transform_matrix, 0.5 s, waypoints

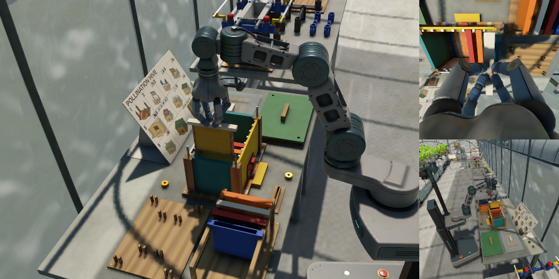R 608 -121 293, 0 0 -100, 87 49 0, 18, tips 0 -18 159, 19 0 159, 0 19 159, -18 0 158. Base. Camera 485 931 1061, 10 -77 -62, -99 -7 -7
matrix: -0.494 0.869 0.003 0.608 0.869 0.494 -0.002 -0.121 -0.004 0.002 -1.000 0.293; gripper: 0.018; thumb: 0.000 -0.018 0.159; index: 0.019 0.000 0.159; middle: 0.000 0.019 0.159; ring: -0.018 0.000 0.158
base: 0.000 0.000 0.000

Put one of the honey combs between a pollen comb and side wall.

matrix: -0.494 0.869 0.003 0.609 0.869 0.494 -0.002 -0.121 -0.004 0.002 -1.000 0.214; gripper: 0.004; thumb: 0.000 0.014 0.137; index: -0.024 0.000 0.125; middle: 0.000 -0.026 0.123; ring: 0.025 0.000 0.123
base: 0.000 0.000 0.001
